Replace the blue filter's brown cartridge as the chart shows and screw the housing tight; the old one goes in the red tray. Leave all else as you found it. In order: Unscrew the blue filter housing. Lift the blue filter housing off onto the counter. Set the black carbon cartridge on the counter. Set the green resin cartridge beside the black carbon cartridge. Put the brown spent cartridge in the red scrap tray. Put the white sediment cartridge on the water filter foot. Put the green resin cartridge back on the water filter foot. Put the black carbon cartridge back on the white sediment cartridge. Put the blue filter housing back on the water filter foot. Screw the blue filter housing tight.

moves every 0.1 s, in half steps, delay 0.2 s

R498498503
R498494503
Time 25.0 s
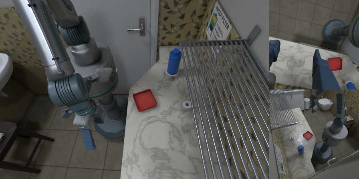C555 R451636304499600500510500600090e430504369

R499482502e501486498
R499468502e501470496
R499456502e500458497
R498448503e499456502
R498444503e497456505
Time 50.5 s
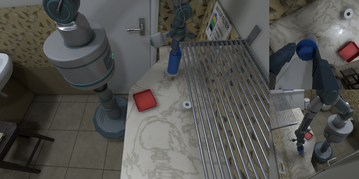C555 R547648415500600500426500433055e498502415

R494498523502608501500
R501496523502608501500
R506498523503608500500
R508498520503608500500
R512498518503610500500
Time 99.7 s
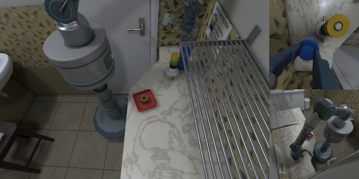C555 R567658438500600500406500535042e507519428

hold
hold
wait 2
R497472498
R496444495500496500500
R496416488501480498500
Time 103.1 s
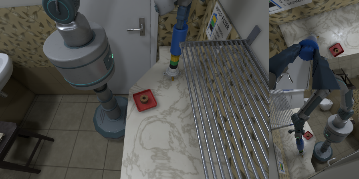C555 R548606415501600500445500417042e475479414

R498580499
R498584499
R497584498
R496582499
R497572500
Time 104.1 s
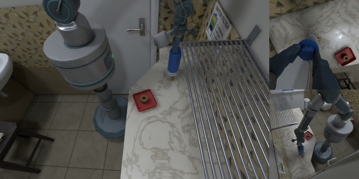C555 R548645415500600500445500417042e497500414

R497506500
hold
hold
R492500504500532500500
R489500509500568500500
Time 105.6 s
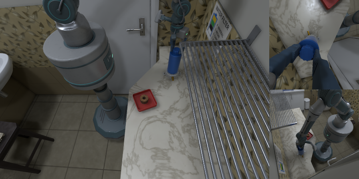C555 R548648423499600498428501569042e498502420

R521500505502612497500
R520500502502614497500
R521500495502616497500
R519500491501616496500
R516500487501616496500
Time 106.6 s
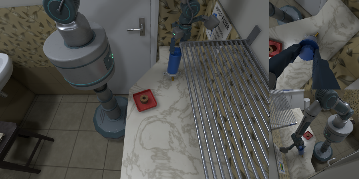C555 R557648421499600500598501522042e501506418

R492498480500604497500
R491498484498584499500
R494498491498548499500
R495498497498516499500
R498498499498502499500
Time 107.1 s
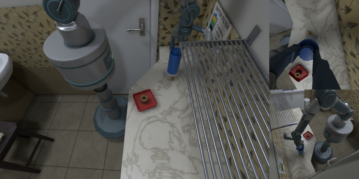C555 R556648416500600501576501435042e501506415

hold
R498500499498500499512
hold
hold
hold
R497496500498494499500
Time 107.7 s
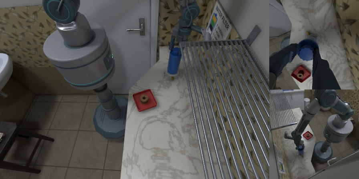C555 R556649416500600501574501433055e501506415

R505496503498466499500
R511496508500432500500
R510496517500404500500
R504496522500388500500
R497498525500382500500
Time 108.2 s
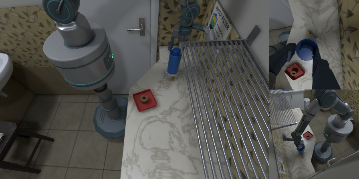C555 R557648417500600500589500454055e501506415

R493498524501382498500
R487498522501382498500
R482496519500384500500
R477498516500384500500
R475498512500384500500
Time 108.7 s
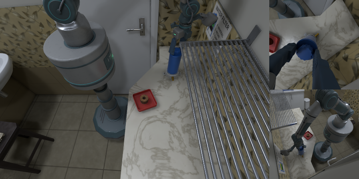C555 R557648423500600500588500548055e501506419

R472496505500384500500
R474496499500386500500
R473498493502388501500
R475498490502388501500
R477498484499390502500
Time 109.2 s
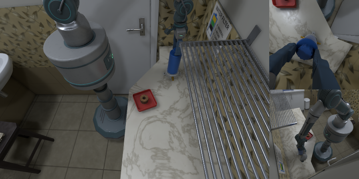C555 R551648426501600499488501599055e499503421

R481498482499390502500
R486498478499392502500
R490498476500392500500
R493498475500392500500
R498498474497392500500
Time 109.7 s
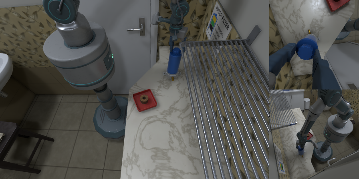C555 R546648422500600500408500540055e497501419

R503496475497392500500
R508498479498394499500
R510498482498404499500
R509498487498420499500
R508496496498452499500
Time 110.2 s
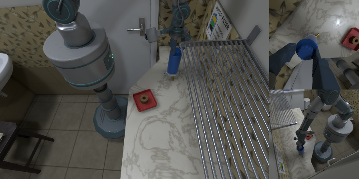C555 R546648416500600500418500443055e498501415

R505498503500484500460
R501498506500498500460
R499498502500500500460
R499496502498502499460
R497496500500506500490
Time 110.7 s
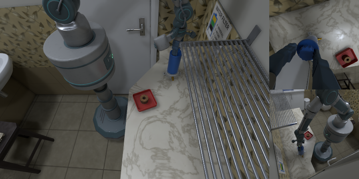C555 R549648415500600500445500416045e498502414

R492496504500534500490
R489496509500566500490
R488498514500590500500
R489498516500602500500
R492498519502608501500
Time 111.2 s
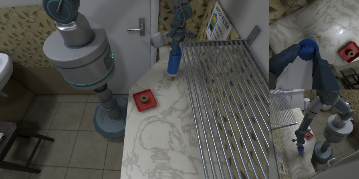C555 R548648416500600500426500433043e498502415

R496498519503608500500
R501498520503608500500
R505498521504608498500
R509498519504610498500
R513498516505610496500
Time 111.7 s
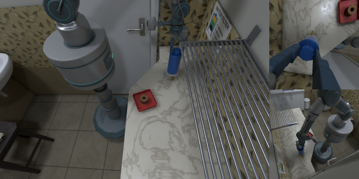C555 R546649421500600498403500525043e498502419

R515498513503610495500
R518498510502612497500
R519498504502612497500
R519498501502612497500
R519498497501614496500
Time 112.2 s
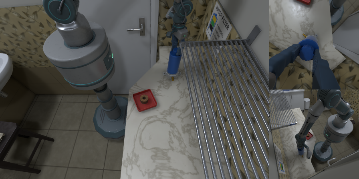C555 R550649425499600499473501596043e499504421

R519496491501614496500
R516496487501616496500
R513496485500616497500
R508496481500616497500
R505496479500618497500
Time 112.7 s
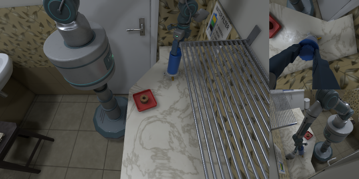C555 R555649423499600500572501569043e501506419

R499496477500618497500
R495496479498614499500
R491496481498602499500
R490496486498586499500
R493496493498550499500
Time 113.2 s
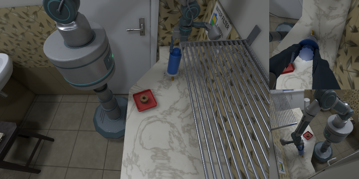C555 R557649418500600501595501468043e501506416

hold
R498496499498502499500
hold
hold
hold
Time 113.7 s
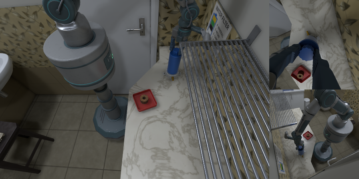C555 R556649416500600501574500433043e501506415

hold
hold
hold
hold
R500496500498500499512
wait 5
R500496500500480500500
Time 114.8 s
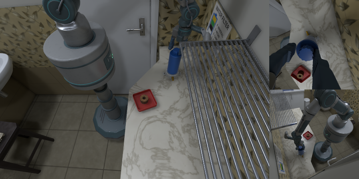C555 R556649416500600500574500433055e501506415

R507496505500448500500
R511498512500418500500
R508498520498396499500
R501498523498384499500
R494498525500382500500
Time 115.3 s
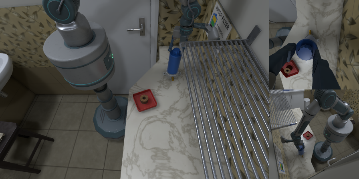C555 R558649418500600500596500472055e501507416

R490498525500382500500
R485498521501382498500
R480496518501382498500
R475498512500384500500
R473498508499386502500
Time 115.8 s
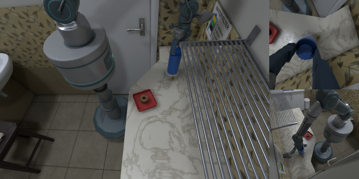C555 R556649425501600499568500574055e501506420

R473498503500386503500
R475496497502386501500
R472498491500388500500
R476498486500390500500
R478496482499390502500
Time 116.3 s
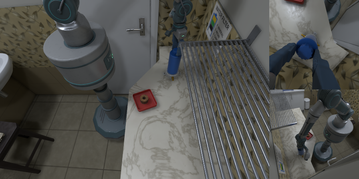C555 R550649426501600500467500594055e499503421

R483496479499390502500
R488498479499392502500
R492498477499392502500
R496498475500392500500
R501498474500392500500
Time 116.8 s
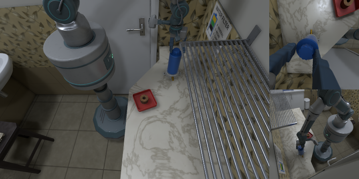C555 R546649421500600500402500521055e498501419

R504498476498392499500
R509498480498398499500
R511498484497410500500
R509498491497436500500
R506496502498470499500
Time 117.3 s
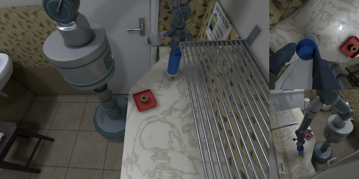C555 R547649415500600501429501430055e498502414

R504496505500492497460
R500496503498500499460
R497498500500502500460
R497498500500500500460
R497498500500500500490
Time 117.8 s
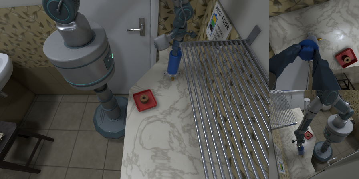C555 R549649415500600499445500416042e499503414

R497498500500500500490
R496498502500518500490
R491498506501550498500
R488498511501578498500
R489498516503596500500
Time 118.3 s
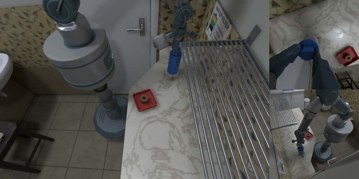C555 R548649415500600499437500422042e499502415

R491498520503606500500
R495498521503608500500
R500498522504608498500
R504498522504610498500
R508498520504610498500
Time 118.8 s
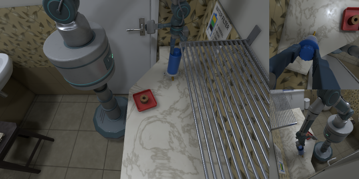C555 R546649420499600498400500505042e498502418

R512498518502608497500
R516498516503610495500
R518498513503612495500
R521498508502612497500
R522498503502612497500
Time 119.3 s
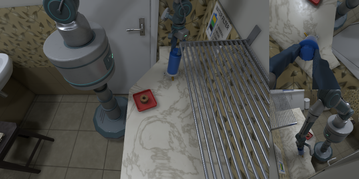C555 R549649424499600499454500589042e499503420

R523498499501612496500
R522498493500614497500
R520498489500616497500
R518498485500616497500
R514498480500616497500
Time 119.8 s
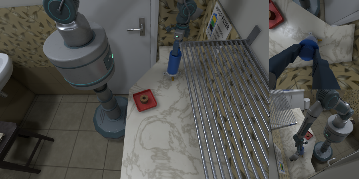C555 R554649424499600500555500583042e500506420

R510498478500618497500
R504498476498618499500
R499498477498616499500
R496498478498610499500
R491498481498596499500
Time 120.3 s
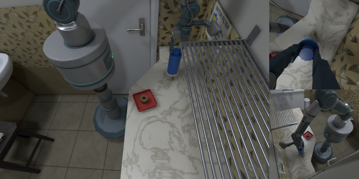C555 R557649419500600501599500489042e501507417

R492498487498568499500
R496498492500532500500
hold
hold
R498498499498498499513
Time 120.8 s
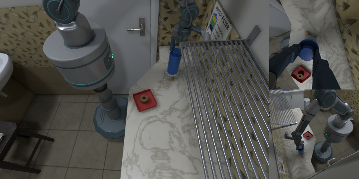C555 R556649416500600500574500433042e501506415

R498498499498494499500
R506498499498474499500
R509498504500448500500
R510498514500416500500
R505498521498394499500
R500496524498386499500
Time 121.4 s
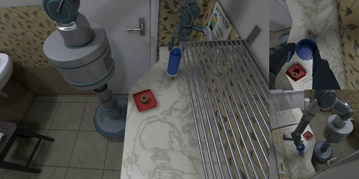C555 R557649417500600500586500448055e501507415

R494496525500384500500
R490496525501384498500
R485498521501386498500
R480498515500386500500
R475498512500386500500
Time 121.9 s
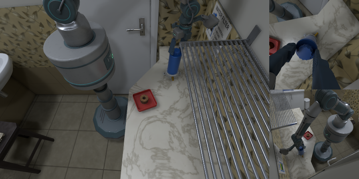C555 R557649423500600499587500548055e501507419

R474498509500388500500
R473498503500388500500
R475496497500388503500
R474496492500390503500
R478498487500392500500
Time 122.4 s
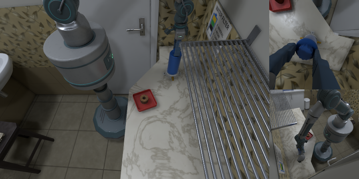C555 R552649426501600499500501600055e499504421

R477498484500392500500
R482498480499394502500
R486498478499394502500
R492498477500394500500
R494498477500394500500
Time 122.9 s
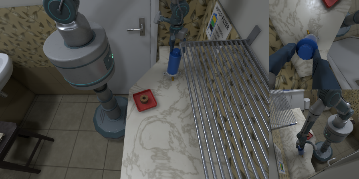C555 R546649423501600500415500552055e498502419

R498498474497394500500
R503498478497398500500
R505498482498414499500
R506498487498436499500
R506496495498464499500
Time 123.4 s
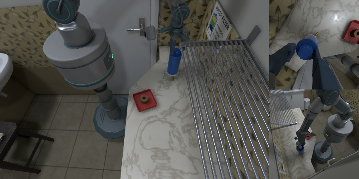C555 R546649417500600500410500457055e498502416

R505496503500488500460
R502496504500498500460
R499498502500500500460
R500498500500502500460
R499498502500506500490
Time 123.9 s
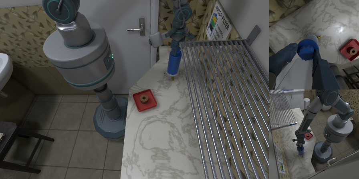C555 R548649416500600500427500431043e499503415

R497498505500532500490
R493498510500564500490
R492498514500590500500
R495498518500602500500
R498498520503608500500
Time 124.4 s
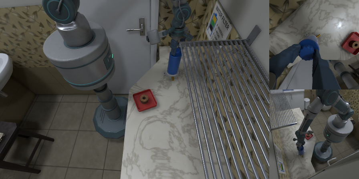C555 R547649417500600500413500451042e498502416

R502498521503610500500
R506498519503610500500
R509498519504610498500
R513498516504612498500
R517498514502612497500
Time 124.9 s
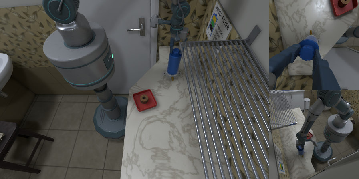C555 R547649422499600499411500546042e498503419

R519498508502612497500
R521498505502612497500
R522498500501612496500
R521498495501614496500
R520498489501614496500
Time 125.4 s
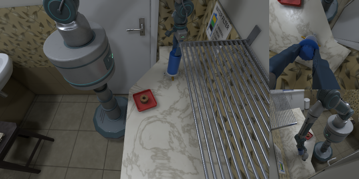C555 R551650425498600499496501600042e500505421

R516498487500616497500
R514498483500616497500
R511498481500614497500
R505498482500602497500
R503498482498588499500
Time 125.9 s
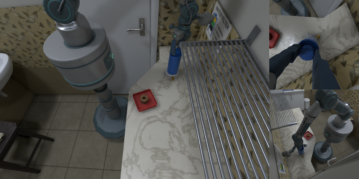C555 R556650422499600501587501550042e501507419

R500498486498572499500
R499498487498562499500
R496498488498558499500
R495498489498560499500
R494498488498560499500
